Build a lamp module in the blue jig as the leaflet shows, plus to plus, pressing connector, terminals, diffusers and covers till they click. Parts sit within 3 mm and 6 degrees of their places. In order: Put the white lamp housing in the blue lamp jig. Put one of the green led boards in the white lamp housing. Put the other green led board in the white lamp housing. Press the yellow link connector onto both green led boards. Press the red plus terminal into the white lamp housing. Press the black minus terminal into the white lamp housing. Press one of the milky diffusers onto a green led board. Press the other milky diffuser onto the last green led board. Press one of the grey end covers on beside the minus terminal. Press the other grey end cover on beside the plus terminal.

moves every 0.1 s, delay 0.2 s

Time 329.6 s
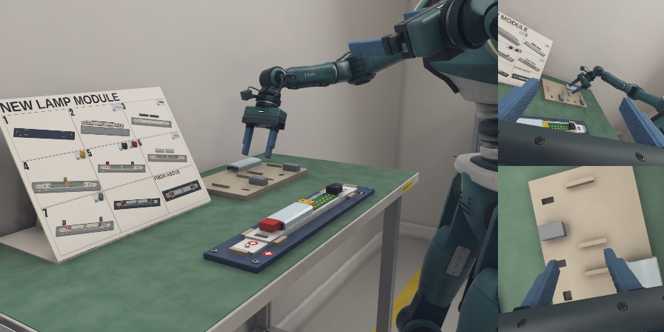C513 R505569573477591466417500555061e584513624 L550493439450506587579462548110e621550405

R491500549
R491500545
R493500535501500500500
R496501523
R498501511
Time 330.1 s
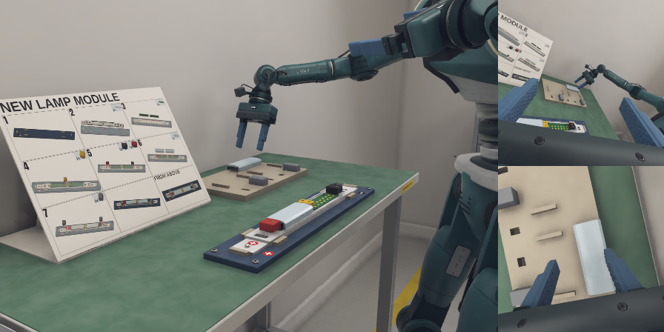C513 R500570599477591467417500556061e587511627 L550493439450506587579462548110e621550405

hold
R500500501
hold
R500502500
R498510496500500499500
R496520493
R495522492500499500500
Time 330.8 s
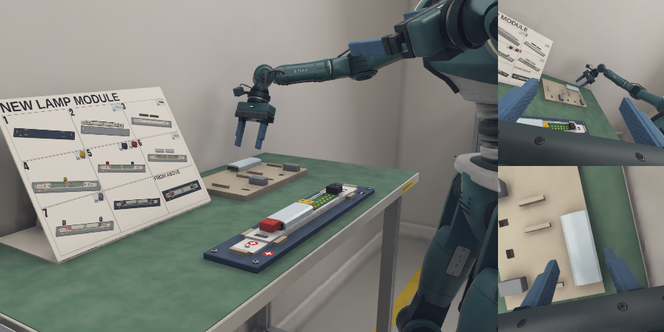C513 R500570604477592467417499556061e587510626 L550493439450506587579462548110e621550405

R496519493
R496515494
R497513495
hold
R499502500
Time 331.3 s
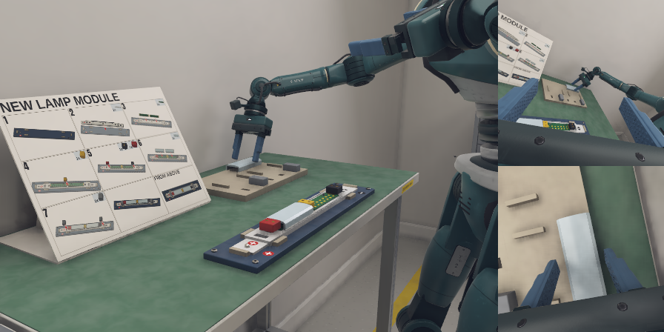C513 R497580600478592467417500555061e583515622 L550493439450506587579462548110e621550405

hold
R500500500500500500460
R500500500500500500460
R500500500500500500460
R500500500500500500460
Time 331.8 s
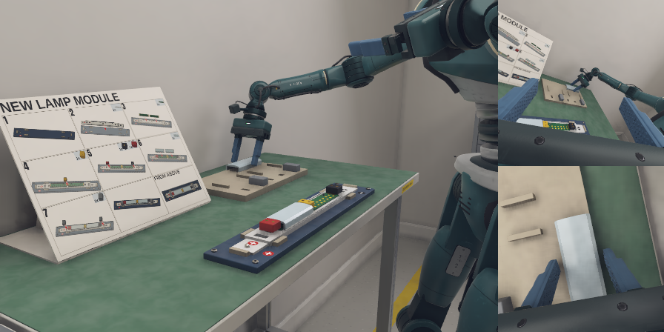C513 R497582599478592467417500555055e582516621 L550493439450506587579462548110e621550405

R500500500500500500490
R500500500500500500490
R500500500500500500490
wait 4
R500488500
R501476498
R504468490
R508468479
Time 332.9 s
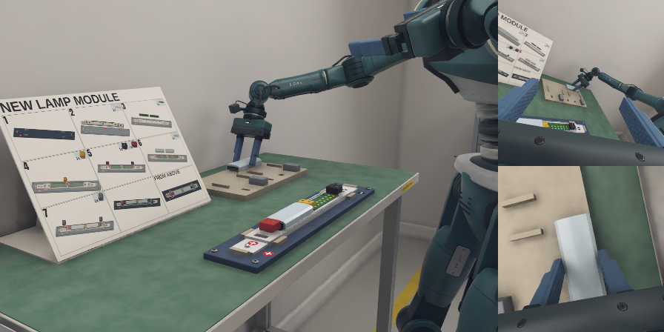C513 R497578599478592467417500555046e583514623 L550493439450506587579462548110e621550405

R514479466
R519493456
R521501452
R520502452
R520502452500500500500
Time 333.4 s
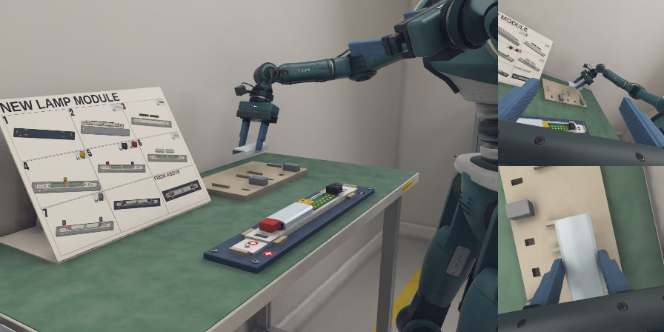C513 R502568586478592467417499555046e586511626 L550493439450506587579462548110e621550405

R520502451
R521502451
R521502452
R520502452
R520502452
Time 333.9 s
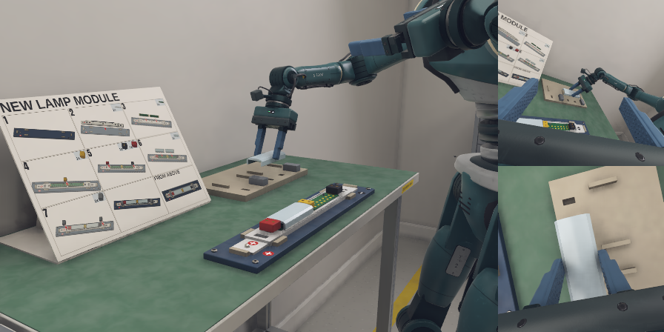C513 R513569560478592468417499555046e585515623 L550493439450506587579462548110e621550405

R520501452
R520501452
R519502454
R518502458
R514501468e488507481
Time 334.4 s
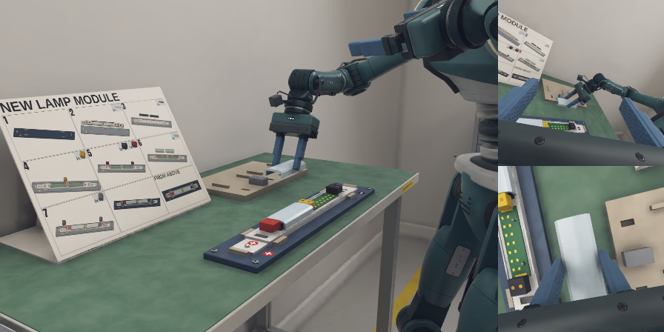C513 R524570534478592467417500555046e577522614 L550493439450506587579462548110e621550405

R509500479
R504500490
hold
hold
hold
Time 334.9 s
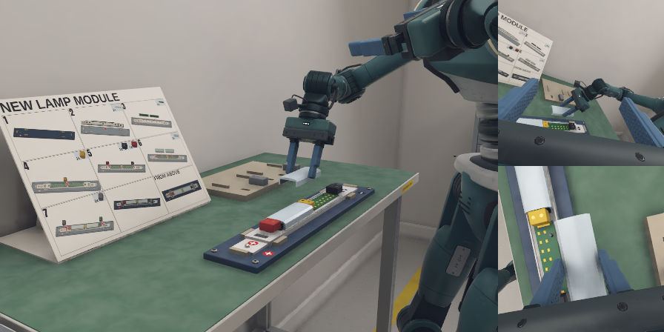C513 R530571519478592467416500555046e572526605 L550493439450506587579462548110e621550405

R506501494
R513503488
R519505482500500501500
R521506479
R517505483
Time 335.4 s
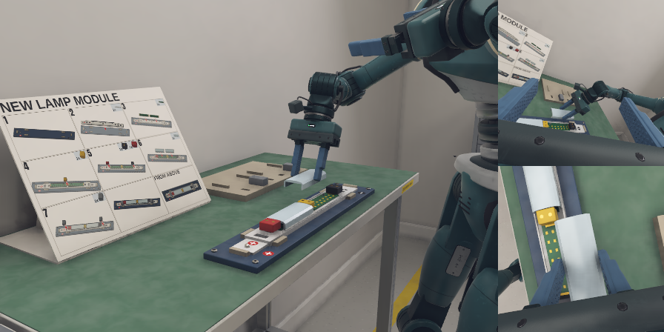C513 R533571515478592467416500555046e572527604 L550493439450506587579462548110e621550405

R512503488
R506505494
R502507498
R500508500
R500508500
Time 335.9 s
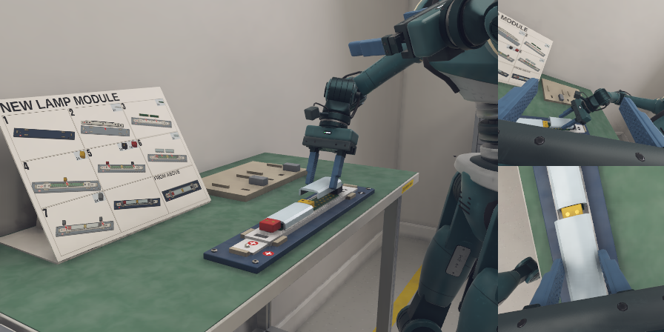C513 R540575509478592467416499555046e572531599 L550493439450506587579462548110e621550405

R500509501
R500510501
R500510501
R500509500
R500506500
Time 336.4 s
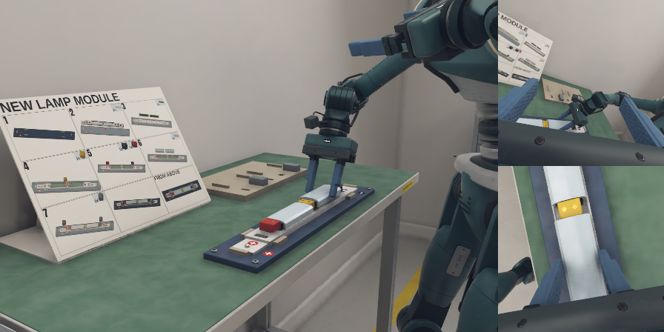C513 R540580509478592467416499555046e573533599 L550493439450506587579462548110e621550405

hold
hold
R500502500
R500500500500500500514
R500499500500500500511
R500499500
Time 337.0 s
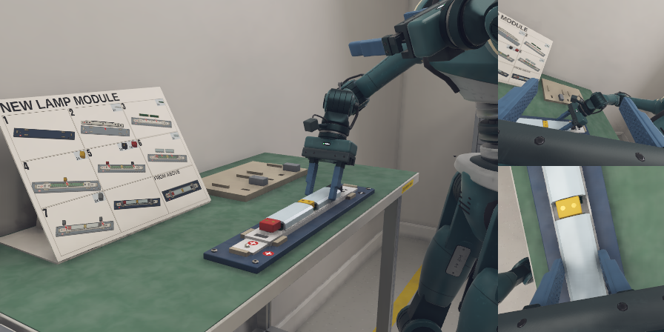C513 R540580509478592467416500555051e574533599 L550494439450506587579462548110e621550405

hold
hold
hold
R501488502
R501476507500500500504
R499473522
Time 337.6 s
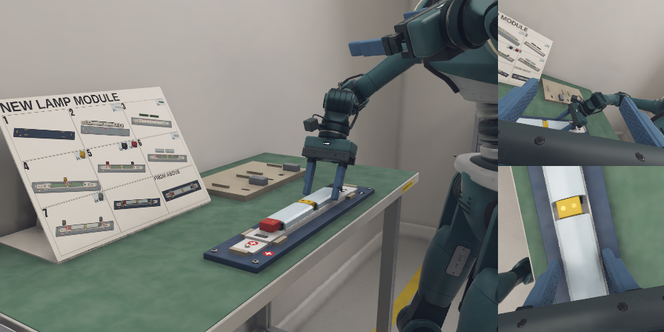C513 R540580509478592467416500555057e574533599 L550493439450506587579462548110e621550405

R498479537501500500500
R496488548501500500497
R496496552
R495501554501500499500
R495501555
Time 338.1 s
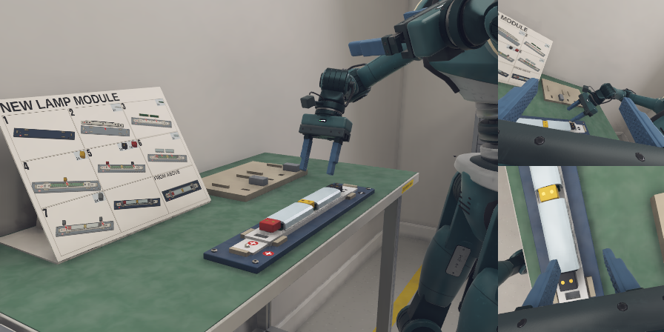C513 R539569529478592468417499555058e581523616 L550493439450506587579462548110e621550405

R495501554
R495501554
R495501555501500499500
R495501555
R495501553
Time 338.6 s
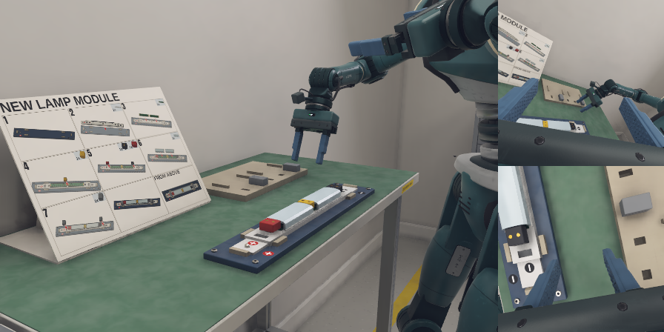C513 R537569555478592468417499555058e594513629 L550493439450506587579462548110e621550405

R495501554501500500500
R495501552
R495501548501500499500
R496500536
R498500525
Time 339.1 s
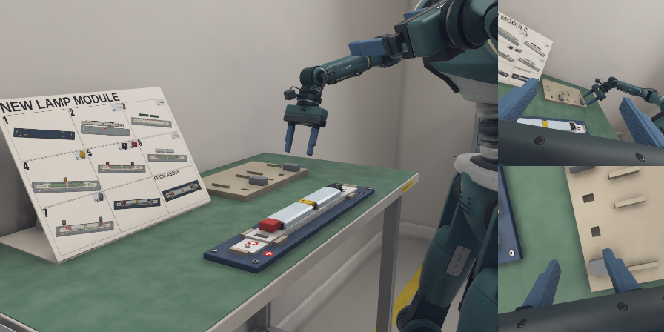C513 R534570584479593470417499555058e608501637 L550493439450506587579462548110e621550405

R499501513
hold
hold
hold
hold
R499507497
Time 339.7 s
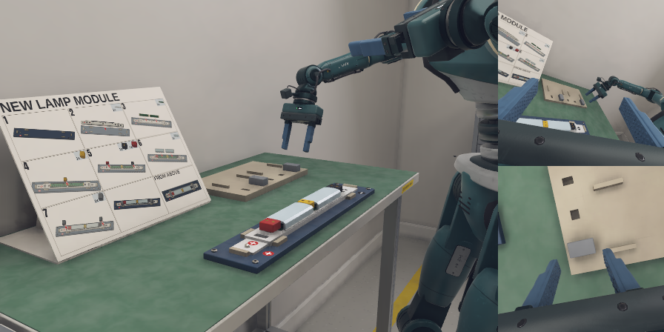C513 R534570593479593470417499555058e611498638 L550493439450506587579462548110e621550405

R497515495
R496519494
R496518494
R497515495
R498513496e494504498
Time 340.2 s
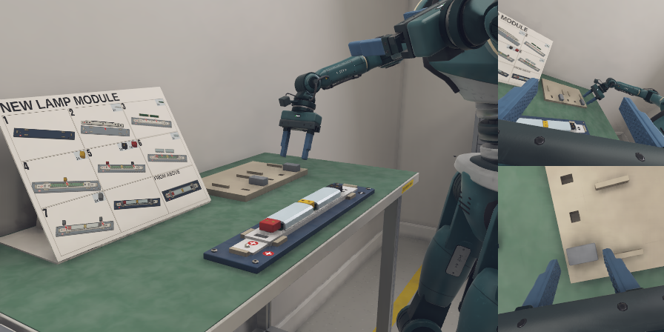C513 R532576591480593470417499555058e609501637 L550493439450506587579462548110e621550405

R498511497
R498508497
R499505498
hold
hold
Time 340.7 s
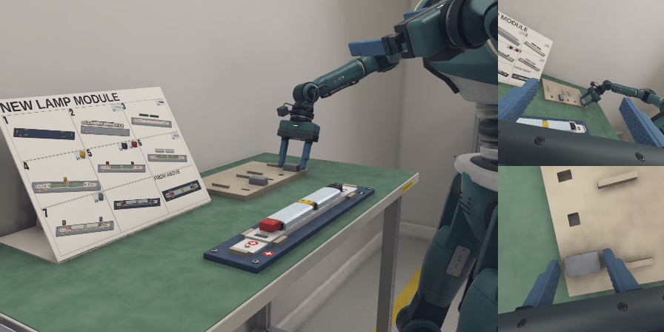C513 R531582589480593470417499555058e606504636 L550493439450506587579462548110e621550405

R500500500500500500460
R500500500500500500460
R500500500500500500460
R500500500500500500460
R500500500500500500490
R500500500500500500490
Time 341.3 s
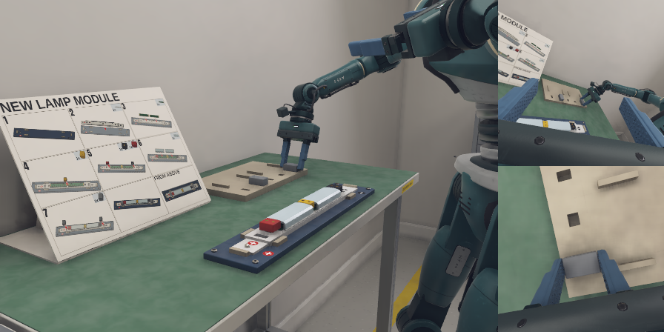C513 R531582589479593470417499555044e606505636 L550493439450506587579462548110e621550405

R500500500500500500490
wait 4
R500490500
R501478499
R503468493
R507466485
R514478473
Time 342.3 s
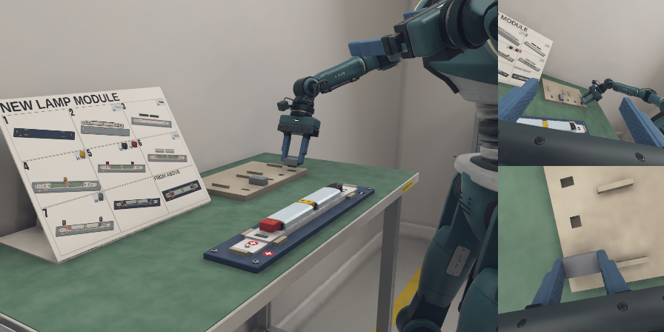C513 R531576588479593470417499555043e607503636 L550493439450506587579462548110e621550405

R520492462
R523501457
R523503456
R523503456
R523503456
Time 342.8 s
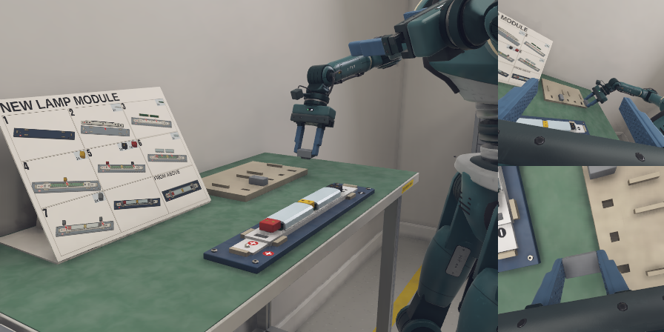C513 R541569568479593470417499555043e606503636 L550493439450506587579462548110e621550405

R523503456
R522504456
R521503459e479523483
R519502463
R515502472
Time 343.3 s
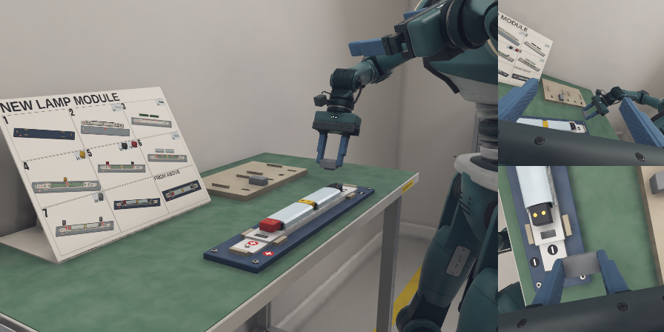C513 R553571545480593470416500555043e597515629 L550493439450506587579462548110e621550405

R511502481
R505500491
hold
R500500500
hold
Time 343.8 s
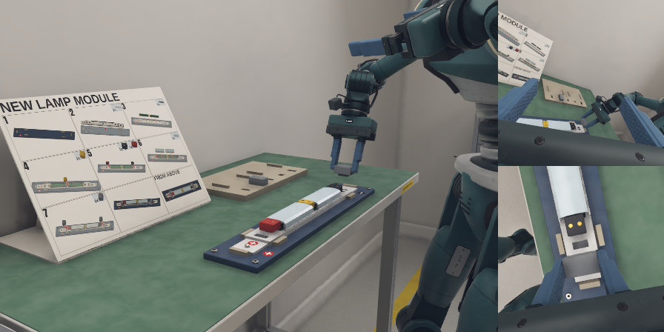C513 R558571536480593470416500555043e592521624 L550493439450506587579462548110e621550405

R499501499
R496504494
R493508489
R492508487
R494508489501500500500
R496510494
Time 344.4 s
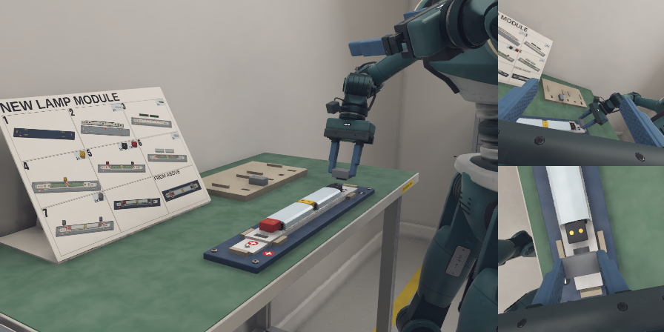C513 R556574533480593470416500555043e590523622 L550493439450506587579462548110e621550405

R499513498
R500512500
R500508500
R500506500
R500506500
